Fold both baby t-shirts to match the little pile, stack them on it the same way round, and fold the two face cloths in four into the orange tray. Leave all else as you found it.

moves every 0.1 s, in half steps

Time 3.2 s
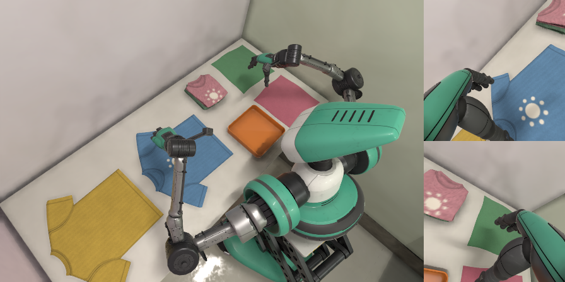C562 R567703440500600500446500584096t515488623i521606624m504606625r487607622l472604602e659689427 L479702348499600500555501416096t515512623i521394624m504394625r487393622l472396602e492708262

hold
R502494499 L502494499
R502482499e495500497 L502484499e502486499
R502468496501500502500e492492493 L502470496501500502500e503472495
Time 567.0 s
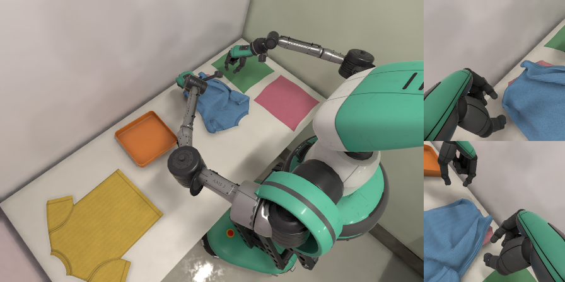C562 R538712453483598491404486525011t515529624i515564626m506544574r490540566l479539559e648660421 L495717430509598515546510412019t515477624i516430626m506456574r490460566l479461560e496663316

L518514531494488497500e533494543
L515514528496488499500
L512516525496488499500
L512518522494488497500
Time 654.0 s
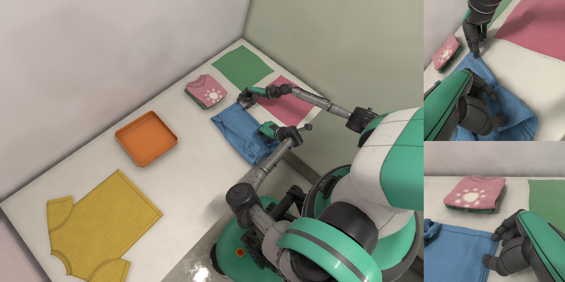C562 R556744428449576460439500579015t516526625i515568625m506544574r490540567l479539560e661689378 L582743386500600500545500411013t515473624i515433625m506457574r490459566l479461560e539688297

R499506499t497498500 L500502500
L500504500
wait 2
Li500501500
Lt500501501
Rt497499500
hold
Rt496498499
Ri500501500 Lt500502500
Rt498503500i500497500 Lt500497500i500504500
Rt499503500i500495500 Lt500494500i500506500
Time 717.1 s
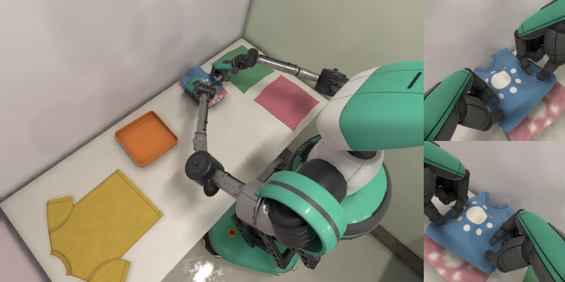C562 R522730450482597484416493554003t515534624i516559625m506544574r490541566l479539560e631679415 L506729433517597518551507414002t515466625i516441625m506456574r490460566l478461559e507676318

L501504501
R500504497
L500502500
R500504500
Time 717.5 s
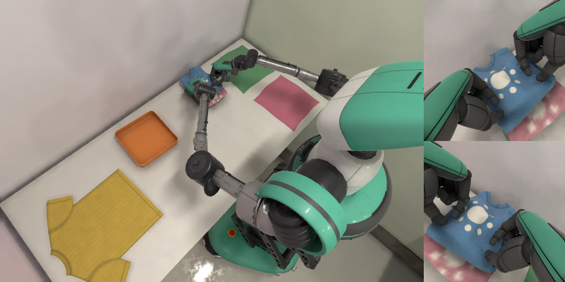C562 R522731449482597484416493554003t515534624i516559625m506544574r490541566l479539560e631679415 L506730433517597518551507414002t515466625i516441625m506456574r490460566l478461559e508676318

L500502500
Li500499501
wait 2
Li500499500
hold
R500502500
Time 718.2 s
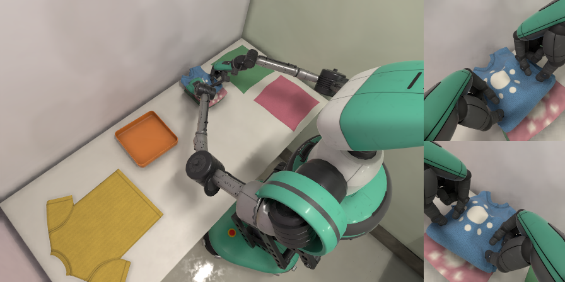C562 R522731449482597484416493554003t515534624i516559625m506544574r490541566l479539560e631680415 L506730433517597518551507414002t515466624i516441626m506456574r490460566l478461559e508676318

L500502500i499499500
R499504499
hold
R499504499
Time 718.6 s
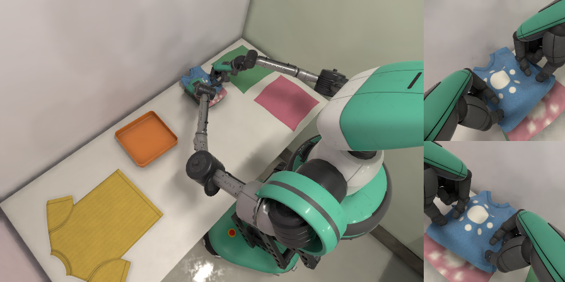C562 R522732449482597484416493554003t515534624i516559625m506544574r490541566l479539560e631680415 L506730433517597518551507414002t515466624i516441625m506456574r490460566l478461559e508676318

R500504500
R500504500 L500502500
R500504500t501500501
hold
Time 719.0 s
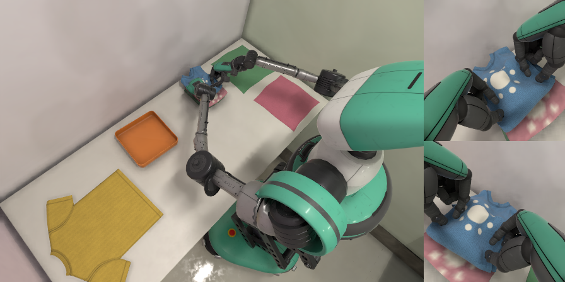C562 R522732449482597484416493554002t515534625i516559625m506544574r490541566l479539560e631680415 L506730433517597518551507414002t515466624i516441625m506456574r490460566l478461559e508677318

Li499498500
Rt500499500
Ri499501500
Rt499499500
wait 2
R503502497 L503502500
R504502496 L504502499
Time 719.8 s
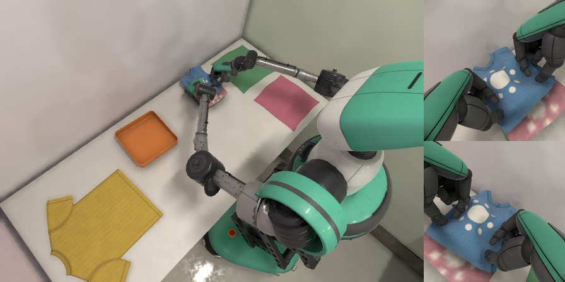C562 R522732449482597484416493554002t515535625i516559625m506544574r490541566l479539560e631680415 L506730433517597518551507414003t515466624i516440625m506456574r490460566l478461559e508677318

R506504494 L507502496
R507504493 L507500493i499500501
R511502491t500497500 L510500493t500501500
R511504491 L510500493i500501500
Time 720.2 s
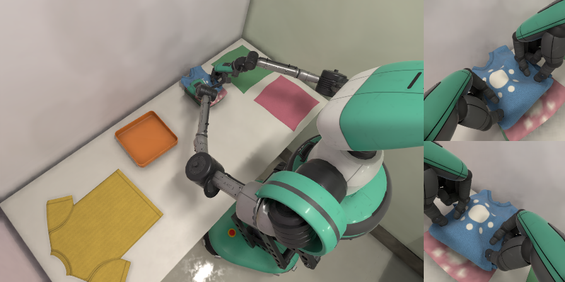C562 R523732448482597484416493554001t515536624i516560625m506544574r490541566l479539560e633680415 L507731432517597518551507414003t515465624i515439626m506456574r490460566l478461559e508677317

R511504491 L511502494
R510502490t499496500 L510502493
R513504490 L510500493
R513504490t499496501 L508500491
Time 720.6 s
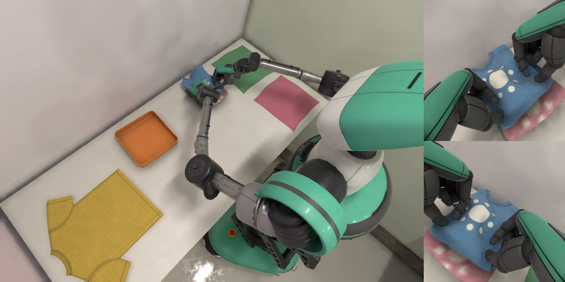C562 R525732446482597484416493554003t515535624i516560625m506544574r490541566l479539560e635680415 L509731430517597518551507414003t515466624i516440626m506456574r490460566l478461559e507678316

R513504490t500497501i500499500 L508502491
R510504490t500503500i501495499m500500499r500500499l500500499 L510502493
R510504490t501507498i502491497m500500497r500500497l501500497 L510500493
R513504490 L510500493t501501500i500500499
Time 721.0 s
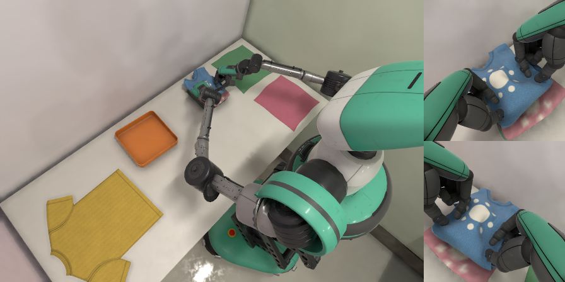C562 R527732445482597484416493554000t515537623i516556625m506544573r490541565l479539559e638680414 L511731429517597518551507414003t515466624i516440626m506456574r490460566l478461559e507679314

R511502491t500503499i500496499m500500497r500500497 L510502493
R508502491t500499501i500500501m500500497r500500497l500500497 L508502494
R507502493m500500497 L507500496
R506502494t500498501m500500497r500501498l500501498 L504500496t500498500i500501500
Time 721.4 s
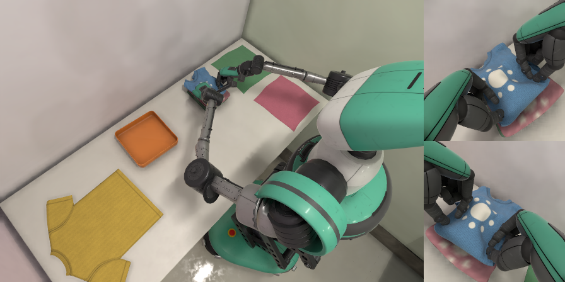C562 R529733443482597484416493554000t516540623i517554624m506544569r491540561l479539555e640680414 L513731428517597518551507414003t515466624i516441625m506456574r490460566l478461559e507680313

Lt500493498i501505498m500501498r500500498l501500498
Ri499501500m500499500r499501500l500501501 Lt501489497i502509497m500500497r500500497
Rt499497501m500500502r499500501 Lt500492497i501507498m500500497l501500497
Rr500500502l500500502 Lt500496499m500500497r500500497
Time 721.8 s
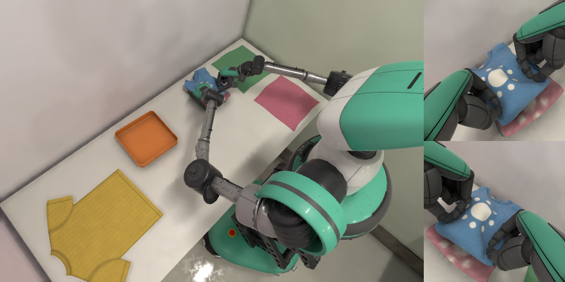C562 R529733443482597484416493554000t515540623i516554624m506544569r490541561l479540555e640680414 L513731427517597518551507414000t516459622i517447623m506456571r490460563l479461557e507680313

Ri500502500m500500502r500499502l500499502 Li500501500m500500497r500500497l500500498
R503500500t500497501i500502501m500500502r500499502 Lt500499500m500500497l500500498
R503496500m500500502r500500502l500499502 Lt500500501i500499500m500500497r500500497l500500498
R500494500t500497501m500500502 L500498500t500501501i499498501m500500497r500499498l500499498
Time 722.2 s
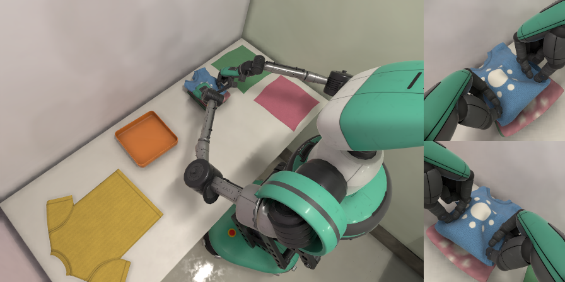C562 R530732443482597484416493554000t516539623i516556625m506544571r490540564l478539558e641680414 L513731427517597518551507414000t515460623i517446623m506456568r490460560l479460554e507680313

R500494500r500500501 Lt500502500i499497501m500500499l500499499
L501498499t500502500m500500501r500499501l500500501
R503498497m500500501r500500501 Li500498501m500501502r500500502
R504498496 L503500497t500502501m500501503r500500503l500501503
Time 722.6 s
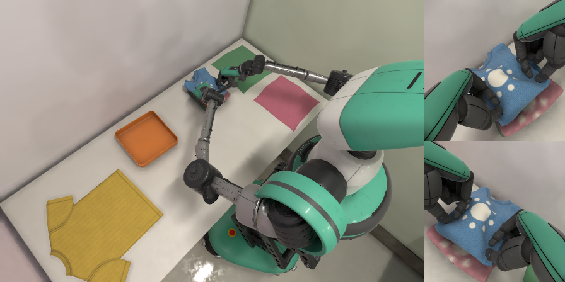C562 R530732443482597484416493554000t515537624i516556625m506544573r490540565l478539558e641680414 L513731427517597518551507414000t515461623i516444624m506456568r490459561l479460555e507680313

R506498494 L504500496i500498501m500500503
R506500494 L508500494t500502501m500500503r500500502
R508500491 L510500493r500500502l501500502
R511500491 L510500493
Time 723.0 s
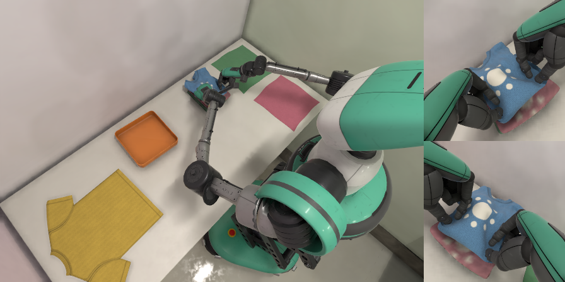C562 R532732441482597484416493554000t515537624i516557626m506544573r490541565l478539558e643680414 L515731426517597518551507414000t515463624i516443625m506457572r490459563l479461558e507681312

R513498490 L508500491m500500501
R513500490 L510500490r500500501
R511500488500498500500 L510500490m500500501
R508500491 L510500493
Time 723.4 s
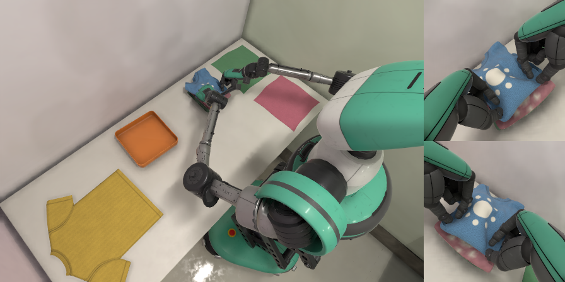C562 R534732439482597484416493553000t515537624i516557626m506544573r490541565l478539558e646679414 L517731424517597518551507414000t515463624i516443625m506457572r491459564l479461558e506682310

R507500493 L506500494
R504500496 L504500496
hold
hold
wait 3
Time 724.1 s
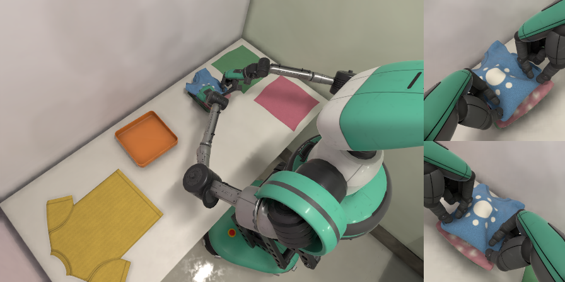C562 R535732439482597484416493553000t515537624i516557626m506544573r490541565l478539558e647679414 L517731424517597518551507414000t515463624i516443625m506457573r491459565l479461558e506682310

Lm500500501
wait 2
R501492499t500498500i500501500l501500501 L500492500t500502500i499498500l500500501
R503484500t500494500i499505500m500500501 L499482499t500507500i499494500r500500501
R504474504t500490500i499510500r500500501 L496474496t500512500i499490500
R506470506t500490500i499511500 L494470494t500512500i499489500m500500501
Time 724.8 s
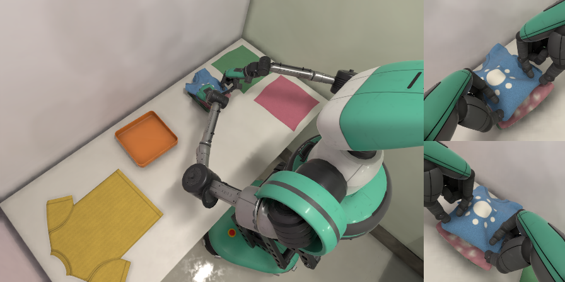C562 R535729439482597484416493553006t515532624i516561625m506544574r490541565l479539559e647678414 L517728424517597518551507414006t515468624i516438625m506457574r491459565l479461559e505682309

R507470507 L491470492
R507476510499502499500 L490472487497502500500
R506478511 L488472483
R507480513499502499500 L487474482497504500500
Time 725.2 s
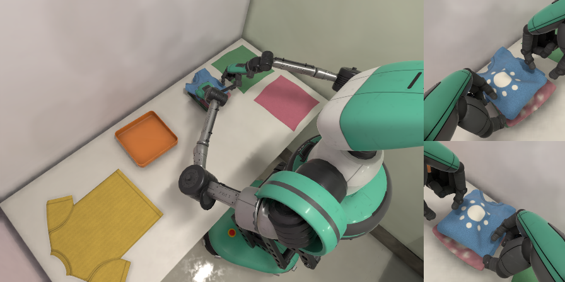C562 R536724441482597484416494554016t515525624i515568625m506544574r490541566l479539559e648676415 L515722421517597517550506414018t515476624i515430625m506457575r491459565l479461559e503680308

R507482513 L484476476
R507482515499502499500 L483478472497502500500
R506484517 L481480468497502500500e476486474
R506486520499502499500 L481482465497504500500
